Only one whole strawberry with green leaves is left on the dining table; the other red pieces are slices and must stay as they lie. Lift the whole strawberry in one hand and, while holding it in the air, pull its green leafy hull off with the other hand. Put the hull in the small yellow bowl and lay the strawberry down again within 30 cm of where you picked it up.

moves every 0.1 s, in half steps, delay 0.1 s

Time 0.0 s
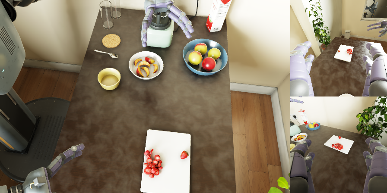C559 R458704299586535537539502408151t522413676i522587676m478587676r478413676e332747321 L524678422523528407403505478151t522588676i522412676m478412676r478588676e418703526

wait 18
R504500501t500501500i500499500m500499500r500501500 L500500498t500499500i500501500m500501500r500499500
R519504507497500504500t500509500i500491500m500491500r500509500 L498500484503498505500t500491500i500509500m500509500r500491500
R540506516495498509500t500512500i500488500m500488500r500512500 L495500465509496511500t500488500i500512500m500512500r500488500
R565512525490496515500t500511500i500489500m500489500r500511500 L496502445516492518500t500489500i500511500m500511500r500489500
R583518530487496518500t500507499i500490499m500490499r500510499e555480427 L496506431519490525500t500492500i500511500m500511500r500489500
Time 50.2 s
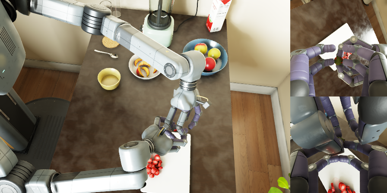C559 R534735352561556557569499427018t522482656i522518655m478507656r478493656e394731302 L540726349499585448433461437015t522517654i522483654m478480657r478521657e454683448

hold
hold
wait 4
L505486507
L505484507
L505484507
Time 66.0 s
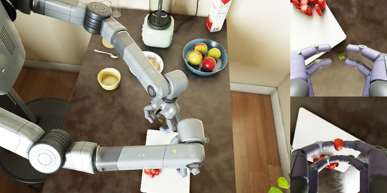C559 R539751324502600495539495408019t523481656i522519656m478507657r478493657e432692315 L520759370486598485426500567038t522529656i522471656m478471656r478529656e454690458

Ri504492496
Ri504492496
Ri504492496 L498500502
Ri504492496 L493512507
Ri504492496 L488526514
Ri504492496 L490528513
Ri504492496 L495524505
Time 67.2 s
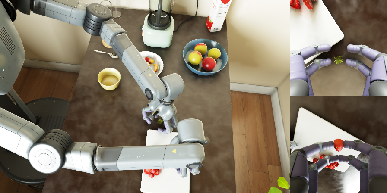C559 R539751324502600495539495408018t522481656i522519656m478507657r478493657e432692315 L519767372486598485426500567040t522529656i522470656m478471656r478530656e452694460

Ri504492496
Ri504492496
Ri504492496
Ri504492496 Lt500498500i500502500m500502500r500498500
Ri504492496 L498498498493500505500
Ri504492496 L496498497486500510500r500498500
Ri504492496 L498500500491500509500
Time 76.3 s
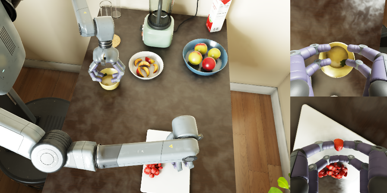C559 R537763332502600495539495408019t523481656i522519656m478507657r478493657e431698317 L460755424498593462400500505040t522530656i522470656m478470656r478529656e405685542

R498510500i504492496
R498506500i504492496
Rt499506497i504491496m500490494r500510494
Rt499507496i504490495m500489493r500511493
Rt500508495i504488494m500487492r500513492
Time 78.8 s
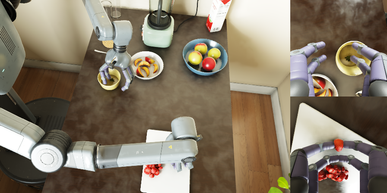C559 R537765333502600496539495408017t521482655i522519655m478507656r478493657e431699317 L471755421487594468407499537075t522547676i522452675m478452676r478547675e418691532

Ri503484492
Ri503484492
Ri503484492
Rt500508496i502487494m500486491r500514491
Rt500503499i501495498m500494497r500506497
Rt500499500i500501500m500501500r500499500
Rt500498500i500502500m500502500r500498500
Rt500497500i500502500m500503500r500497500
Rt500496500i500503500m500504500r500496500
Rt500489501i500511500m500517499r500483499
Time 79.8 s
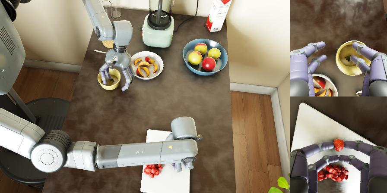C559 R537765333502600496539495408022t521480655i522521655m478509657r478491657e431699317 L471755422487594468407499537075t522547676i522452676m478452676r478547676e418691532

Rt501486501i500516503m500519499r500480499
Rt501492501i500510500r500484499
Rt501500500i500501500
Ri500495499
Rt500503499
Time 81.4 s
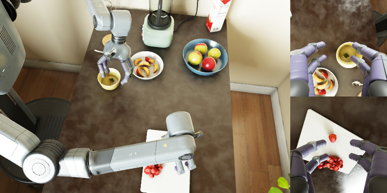C559 R536749328513599494538490408062t522458667i522540666m478539666r478460666e426699307 L470739421487594468407500537075t522547676i522452676m478453676r478547676e420687532

R490454456498498473500 L491440493
R491466462499498480500 L491454493
R495482477499500490500 L495474495
Rt500500501
R502500500500500500500
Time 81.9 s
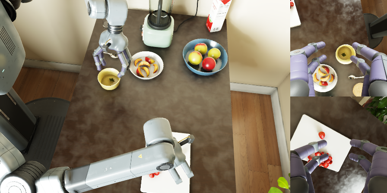C559 R535737318534594493536480409060t522460665i522540666m478539666r478460666e414703293 L468725419487594469407500538075t522547676i522452676m478453676r478547676e422684532

hold
L500500500
hold
hold
hold
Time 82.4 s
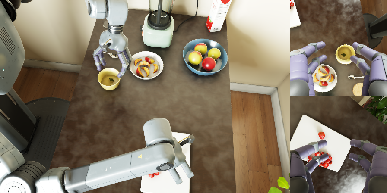C559 R535737318534594493536480409060t522460666i522540666m478539666r478460666e414703293 L468725419487594468407500538075t522547676i522452676m478453676r478547676e422684531

hold
hold
hold
hold
hold
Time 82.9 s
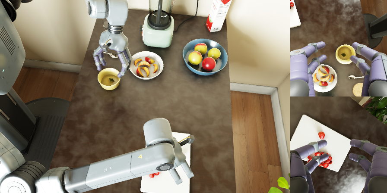C559 R535737318534594493536480409060t522460666i522540666m478539666r478460666e414703293 L468725419487594468407500538075t522547676i522452676m478453676r478547676e422684531

hold
hold
hold
hold
hold
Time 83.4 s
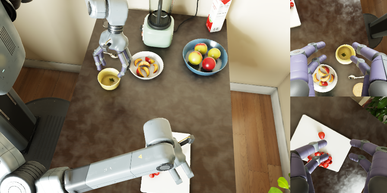C559 R535737318534594493536480409060t522460666i522540666m478539666r478460666e414703293 L468725419487594468407500538075t522547676i522452676m478453676r478547676e422684531

done
